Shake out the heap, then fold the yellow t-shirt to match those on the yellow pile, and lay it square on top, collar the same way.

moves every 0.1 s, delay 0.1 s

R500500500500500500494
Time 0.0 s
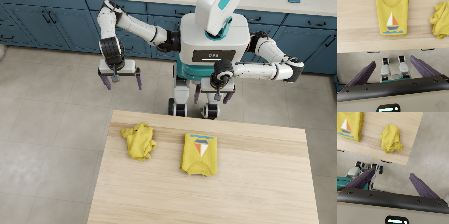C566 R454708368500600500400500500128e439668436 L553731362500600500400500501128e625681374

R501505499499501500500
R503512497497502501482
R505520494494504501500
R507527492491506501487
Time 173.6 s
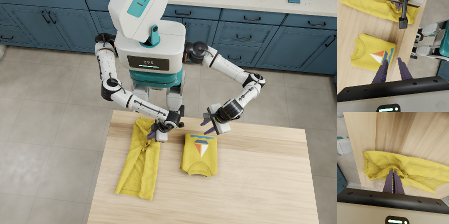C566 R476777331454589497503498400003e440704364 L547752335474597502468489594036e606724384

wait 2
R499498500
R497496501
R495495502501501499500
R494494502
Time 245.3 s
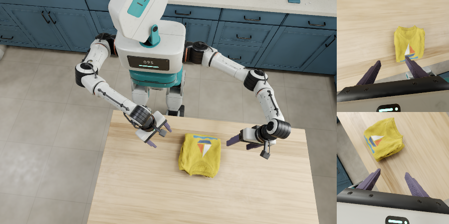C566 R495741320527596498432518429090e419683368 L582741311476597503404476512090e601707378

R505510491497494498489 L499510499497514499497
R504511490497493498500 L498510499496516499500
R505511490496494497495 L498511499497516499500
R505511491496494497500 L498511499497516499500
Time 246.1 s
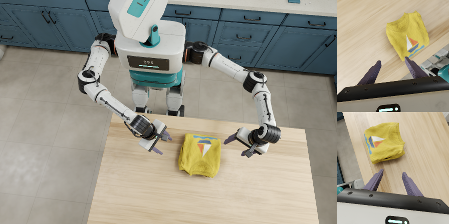C566 R499750312534594495446515417069e419691365 L581750311481598505418482555087e601710378

R504510492497494498495 L498510500497516499500
R504509492497494498500 L498509500496516499500
R504510493496494497495 L499510499497516499500
R503509494496494497500e498505498 L498509499497516499500
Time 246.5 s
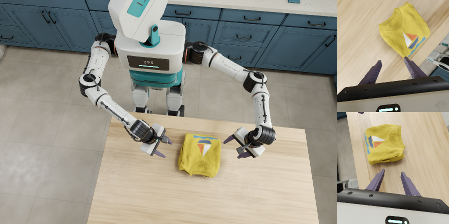C566 R501755309538592493455512411060e419696364 L580755310484599504434486574083e602711378

R503509494497493498496 L498509499497516499497
R504508494496493498500 L499509500497516499500
R504509495496494497495 L499509500497516499495
R502509496497494497500 L498508500497516499500
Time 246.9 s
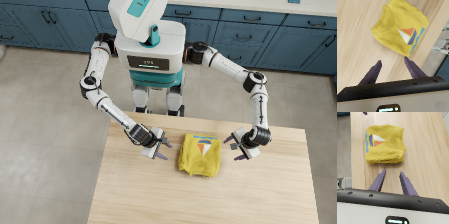C566 R503759306543590492465509407051e419699363 L579759310486599503455491589083e602713379

R502509495497494498496 L498508500497515499500
R504515494496494498500 L498514499497515499500
R507521493496494497497 L497521499498515499500
R507525492496494497500 L496525500498515499500
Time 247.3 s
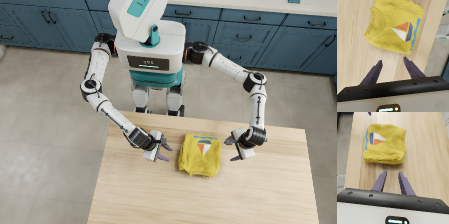C566 R504764304547588492474505403042e419704362 L578764310489599502477496597078e603715380

R507526492496494497496 L495526500498515499497
R508524494496494498500 L495523500498514499500
R508520496496494498500 L495518500498513499500
R509515497 L494513500499508499500
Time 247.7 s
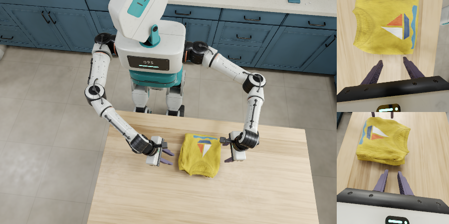C566 R507775301551586492484500401035e421713361 L576774310491600502500498600075e603718380

R510511498e510504501 L493509501e500500499
R510505499 L493505501e500498500
R508501499 L495501500
R508499499 L496500500
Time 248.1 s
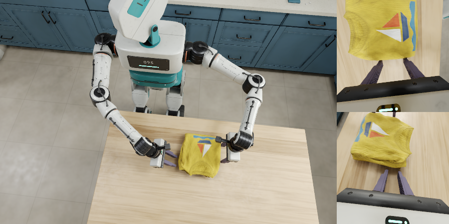C566 R511780300552585492487498401035e425716361 L574779310492600501507499600075e603719380

R508499499 L496500500
R509499499 L496500501
R508499499 L496500501
R508499499 L496500501
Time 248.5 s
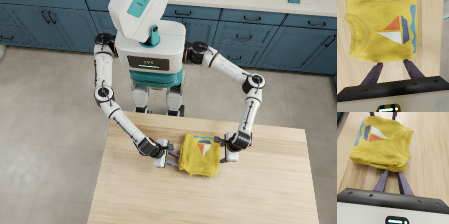C566 R515779300552585492487498401035e430717361 L571779310492600501507499600075e603719380

R508500499 L496500500
R508500500 L496500500
R508499500 L495500501
R508499500
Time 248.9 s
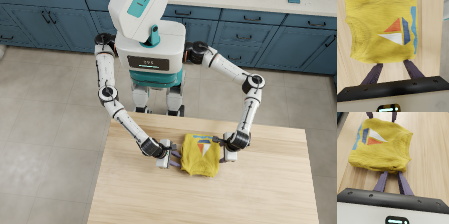C566 R518779299552585491486498401035e434717362 L570779310492600501506499600075e603719379

hold
hold
hold
R500500503500500498500 L498499499500502502500
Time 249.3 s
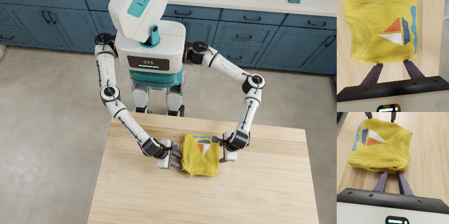C566 R518779299551585491487498401034e436717362 L570779311493600501505499600075e603719379

R494499503500500497503 L503499497500502503500
R484499503501502498500 L510497497500500503500
R478498505502504499512 L517495498500497502505
R480490506504508499500e471486499 L518490500501492502500
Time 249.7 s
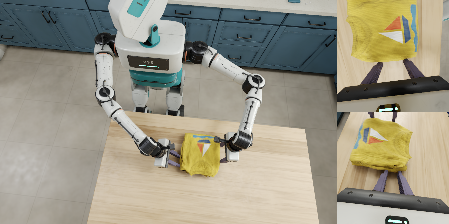C566 R515779300553584491485499401035e429717361 L572778310490600501506499600075e603719380

R483483507506512500519 L516484501502488502508
R486479507506513500500 L513480500502487502500
R487478507506512500508 L511478500502487502503
R488477507507511500500 L509479501502487502500
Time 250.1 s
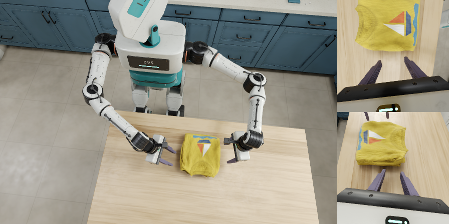C566 R507772303552585489470506405054e417709361 L579772310487599502490497599083e604717381

R490478508507511500507 L507479501502487502500
R493481507506513499500 L504482500502486502500
R494484505506514499507 L502484500502485503505
R495485505507514498500e493483505 L502485501503485503500
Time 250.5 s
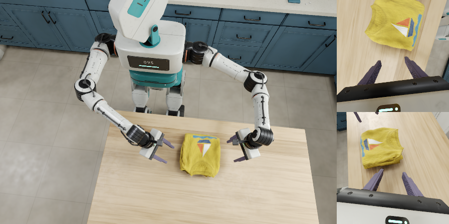C566 R503763306550585487453515413069e411702363 L582763310483599501470494595086e604715381

R495484506507514498507 L502484501503485503500
R495483506507514499500 L501483500502484503500
R495483507507514499507 L501483501502484503505
R495482507506514498500 L502482501503485504500
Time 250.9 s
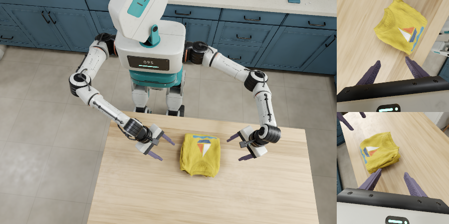C566 R501757308549586485438523425083e409695365 L583757310479598501451489587091e604713381

R495482507506514498507 L501481501503485504503e500491502
R496481507507514499500 L500481501502484503500
R497481507507514499503 L501481501502485503500
R498484506505511499500 L501485501502488503500
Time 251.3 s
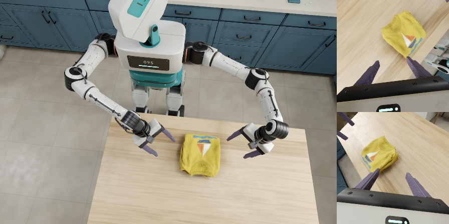C566 R498748311547586483422532446097e406688368 L584747311473596498431482570099e604710382

R498489504503508499500 L500489501502492502500
R499494502502504499500 L500494500501496501500
hold
hold
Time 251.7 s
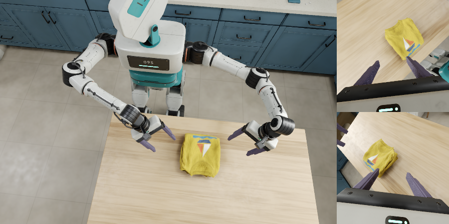C566 R498742313546587481416536459100e406684370 L584742311470595496423478559099e604709382

hold
hold
hold
hold
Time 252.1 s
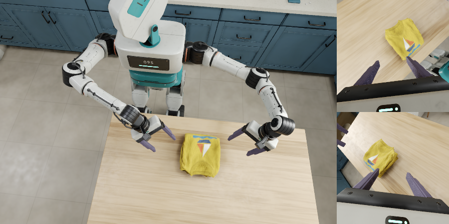C566 R498742313547587482416536459100e406684370 L584742311470595496423478560099e604709382

hold
hold
hold
hold
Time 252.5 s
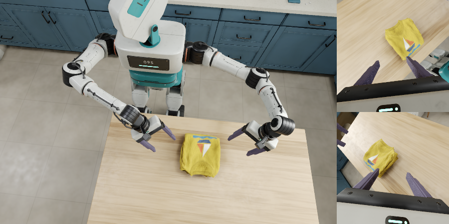C566 R498742313547587482417536458100e406684370 L584742311470595496423478560099e604709382

done
